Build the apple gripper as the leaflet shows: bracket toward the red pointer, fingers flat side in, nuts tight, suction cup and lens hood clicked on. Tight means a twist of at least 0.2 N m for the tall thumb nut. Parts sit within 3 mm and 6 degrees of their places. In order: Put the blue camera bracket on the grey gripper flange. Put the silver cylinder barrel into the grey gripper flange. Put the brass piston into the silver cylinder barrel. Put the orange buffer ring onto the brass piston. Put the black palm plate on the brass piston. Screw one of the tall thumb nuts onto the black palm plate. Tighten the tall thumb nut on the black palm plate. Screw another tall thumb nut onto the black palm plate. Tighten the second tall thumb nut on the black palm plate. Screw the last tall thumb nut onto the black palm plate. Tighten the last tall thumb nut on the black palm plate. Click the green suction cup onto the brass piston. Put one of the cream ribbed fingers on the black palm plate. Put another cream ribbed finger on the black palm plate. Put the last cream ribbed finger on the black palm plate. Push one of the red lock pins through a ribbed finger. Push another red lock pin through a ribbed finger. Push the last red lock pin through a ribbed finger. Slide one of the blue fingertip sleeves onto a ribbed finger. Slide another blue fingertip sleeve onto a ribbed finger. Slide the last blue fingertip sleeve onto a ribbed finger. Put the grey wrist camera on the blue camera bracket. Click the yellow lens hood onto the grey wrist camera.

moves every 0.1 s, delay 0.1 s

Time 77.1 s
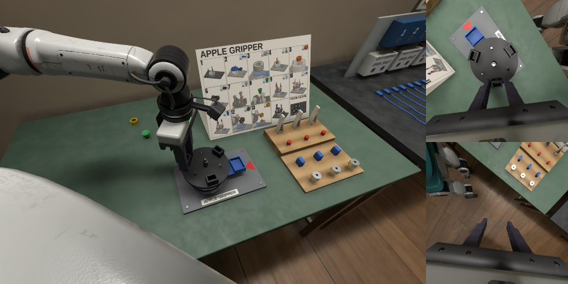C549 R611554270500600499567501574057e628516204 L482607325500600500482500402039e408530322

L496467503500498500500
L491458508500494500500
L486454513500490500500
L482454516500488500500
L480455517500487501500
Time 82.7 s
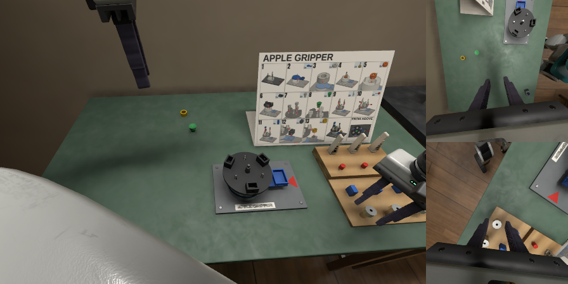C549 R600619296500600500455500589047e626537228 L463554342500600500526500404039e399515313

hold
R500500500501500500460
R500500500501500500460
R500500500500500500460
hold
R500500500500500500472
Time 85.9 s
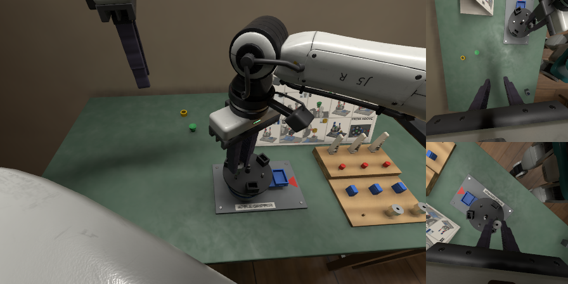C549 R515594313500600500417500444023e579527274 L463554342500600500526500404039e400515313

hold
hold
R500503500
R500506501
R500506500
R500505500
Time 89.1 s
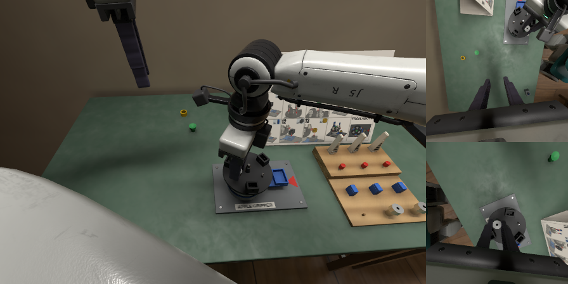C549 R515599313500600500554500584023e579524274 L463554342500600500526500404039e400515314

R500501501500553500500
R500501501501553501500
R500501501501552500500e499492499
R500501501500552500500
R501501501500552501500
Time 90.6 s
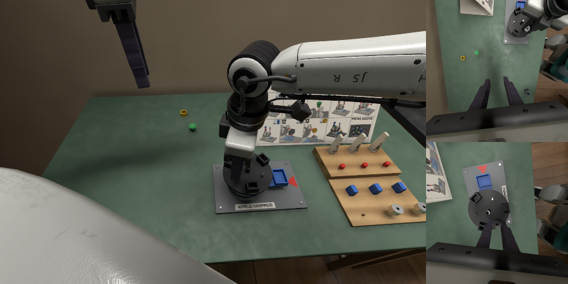C549 R515600313500600500472500404023e575513272 L463554342500600500526500404039e400515314

hold
R501501500500500500515
R501501500500500500510
hold
hold
hold
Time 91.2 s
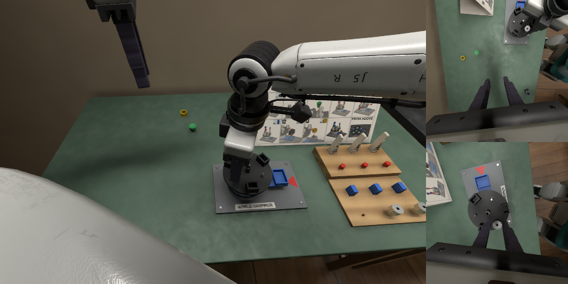C549 R515600313500600500470500405033e575513272 L463554342500600500526500404039e400515314

hold
R500499500500496500500
R500500500500476500500
R500500500500455500500
R500500501500447500500
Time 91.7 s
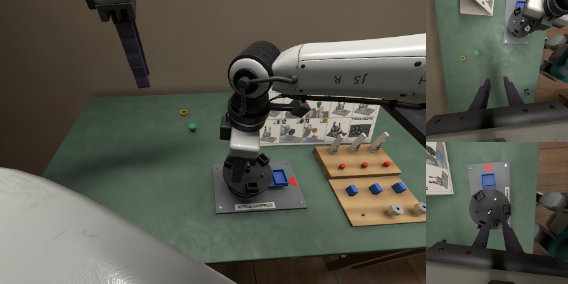C549 R515600313500600500495500400033e576514272 L463554342500600500526500404039e400515314

R499500500500445500500
R500500500500445500500
R500500500500445500500
R500500500501445500500
R499500500501445500500
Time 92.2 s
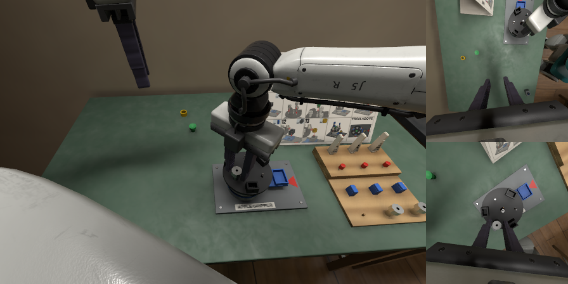C549 R515600313500600500584500446033e577519273 L463554342500600500526500404039e399515314

R500500500500445500500
R500500500500445500500
R500500500500445499500
R500500500500445499500
R499500500500445500500
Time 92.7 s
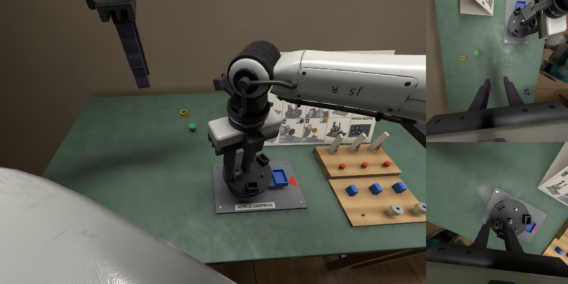C549 R515600313500600500588500547033e578523274 L463554342500600500526500404039e399515314

R500501500500445500500
R500501500500445500500
R500500501500445500500
R500500500500444500500
R500500500500445500500
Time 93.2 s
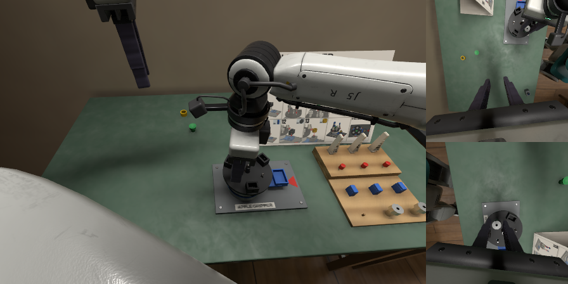C549 R515600313500600501503499600033e579526274 L463554342500600500526500404039e400515314

R500500500500445500500
R500500500500445499500
R500500500500445499500
R500500500500445500500
R500500500500445500500
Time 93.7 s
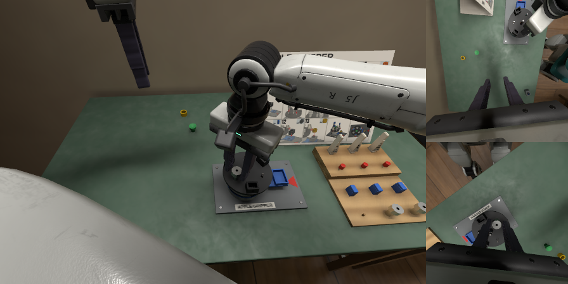C549 R515600313500600501414500551033e579528274 L463554342500600500526500404039e400515314

R500500500500445499500
R499500500500445499500
R499500500500448500500
R500500500500468500500
R501500500500489500500
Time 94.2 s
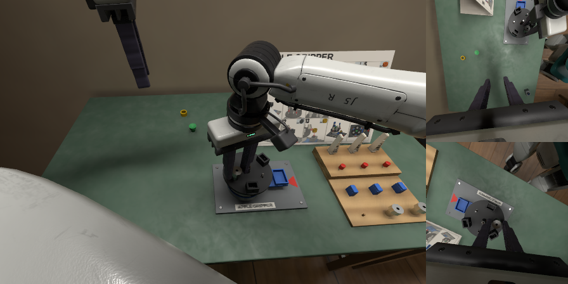C549 R515600313500600500410500457033e579530274 L463554342500600500526500404039e400515314

hold
hold
R500500500500501500467
hold
hold
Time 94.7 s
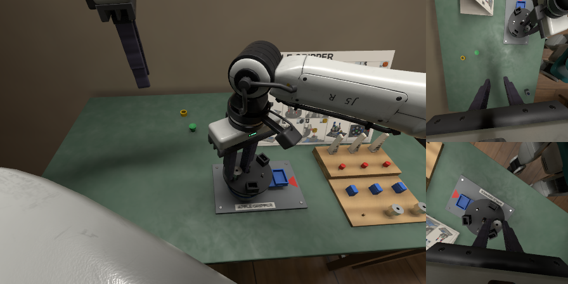C549 R515600313500600500412500453033e580530274 L463554342500600500526500404039e399515314

hold
hold
hold
R500500500500503500500
R500500500500522500500
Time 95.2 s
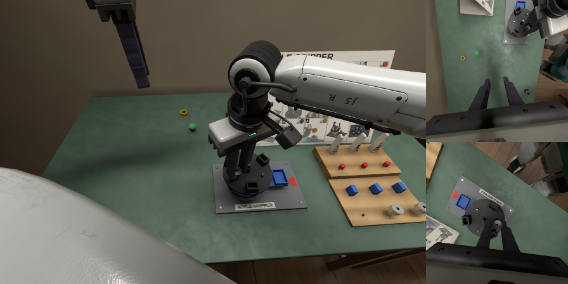C549 R515600313500600500411500454023e580530274 L463554342500600500526500404039e399515314

R500500500500541500500
R500500500500549500500e499495500
R500500500500551500500
R499500500500551500500
R499500500500551501500
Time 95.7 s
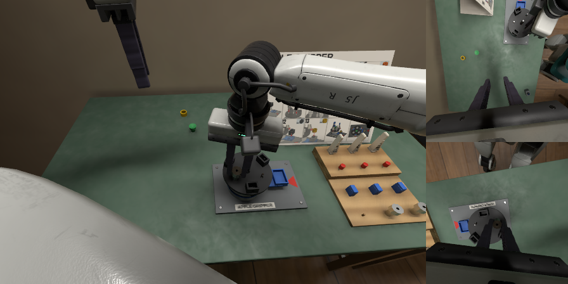C549 R515600313500600501405500532023e579529274 L463554342500600500526500404039e399515314

R499500500500551501500
R499500500500552501500
R499500500500552501500
R498500500500551501500e498493500
R498500500500551501500
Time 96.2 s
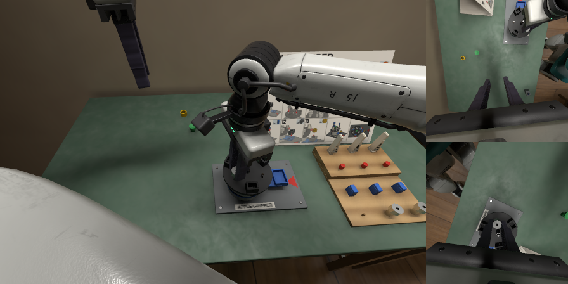C549 R515600313501600500475500597023e579527274 L463554342500600500526500404039e399515314

R498501501501551501500
R498501501501551501500
R498501501501551501500
R498501501501551501500
R498501501501551501500
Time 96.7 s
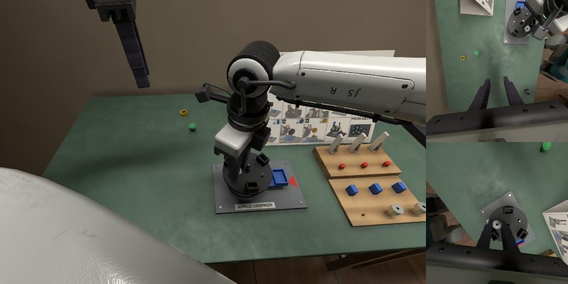C549 R515600313501600500566500575023e578524274 L463554342500600500526500404039e399515314

R499501502501551501500
R499501502501552501500
R499501502501552500500
R499501502501551500500
R499501502501551500500
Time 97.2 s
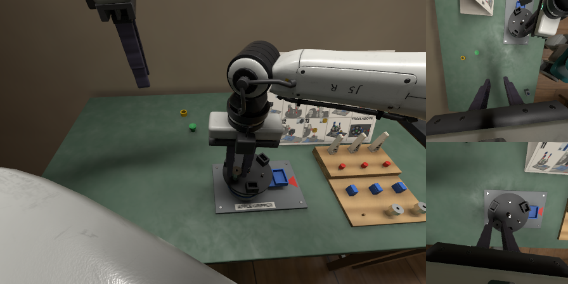C549 R515600313500600499599500487023e578522274 L463554342500600500526500404039e399515314

R500501502501551500500
R500501502501551500500
R500501502501551500500
R500501502501552500500
R500501501501552500500e496487498
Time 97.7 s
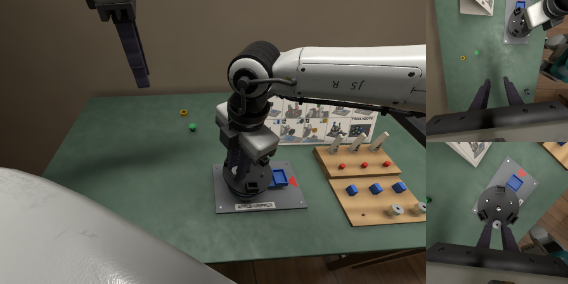C549 R515600313500600500553500415023e577518273 L463554342500600500526500404039e400515314

R500501501501551500500
R500501501501547500500
R501501501500529500500
R500501501500510500500
hold
